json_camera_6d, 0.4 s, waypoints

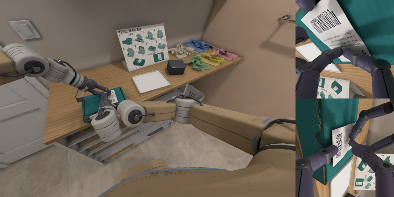R -198 16 487, -37 -25 89, -22 -91 -35, 22, tips 0 -19 146, 0 19 147. L -228 -25 549, 46 32 83, -89 19 42, 0, tips 0 5 143, 0 -10 147. Base. Camera 482, 0 -65 -76
{"right": {"position": [-0.198, 0.016, 0.487], "rotation": [-0.902, 0.327, -0.283, -0.222, -0.912, -0.346], "gripper": 0.022, "thumb": [0.000, -0.019, 0.146], "index": [0.000, 0.019, 0.147]}, "left": {"position": [-0.228, -0.025, 0.549], "rotation": [0.020, 0.927, -0.376, -0.887, 0.190, 0.421], "gripper": 0.000, "thumb": [0.000, 0.005, 0.143], "index": [0.000, -0.010, 0.147]}, "base": [0.000, 0.000, 0.000]}

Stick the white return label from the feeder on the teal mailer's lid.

{"right": {"position": [-0.195, 0.019, 0.483], "rotation": [-0.901, 0.328, -0.282, -0.235, -0.919, -0.316], "gripper": 0.022, "thumb": [0.000, -0.020, 0.145], "index": [0.000, 0.020, 0.146]}, "left": {"position": [-0.224, -0.016, 0.554], "rotation": [0.015, 0.921, -0.389, -0.887, 0.192, 0.420], "gripper": 0.014, "thumb": [0.000, 0.021, 0.149], "index": [0.000, -0.010, 0.146]}, "base": [0.000, 0.000, 0.000]}
